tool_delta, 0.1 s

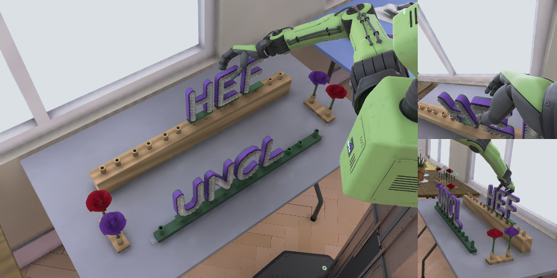R 75 1014 1113, -56 70 -44, -61 1 79, 51, tips 15 13 124, 21 78 125, 4 80 126, -12 83 122. Base. Camera 2055, 1 79 62, 100 -1 0

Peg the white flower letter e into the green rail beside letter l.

R494499505497499502492t500504500i500496500m500495500r500495500 B500500500
